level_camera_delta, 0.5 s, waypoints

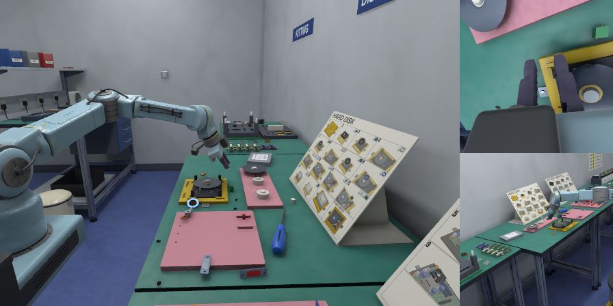R -13 315 943, 48 87 14, -6 19 -98, 20. Base. Camera 1219, 0 29 96, 100 0 0

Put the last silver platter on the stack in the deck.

R518502522461440466500 B500500500
